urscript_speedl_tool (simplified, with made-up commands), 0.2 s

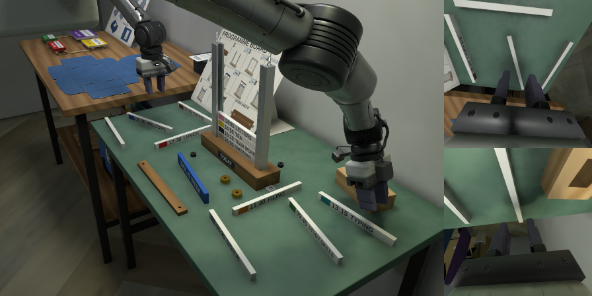R 344 535 698, 22 93 -31, 81 0 58, 32. L -214 463 1190, 0 100 0, -85 0 -53, 30. Camera 1337, 0 50 87, 100 -1 0

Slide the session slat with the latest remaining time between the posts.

right: speedl(in_tool([0.097, 0.006, 0.011, -0.02, 0.47, 0.01]), a=5)
right: rq_move(167)
left: speedl(in_tool([0.000, 0.000, 0.000, 0.00, 0.00, 0.00]), a=5)
left: rq_move(173)
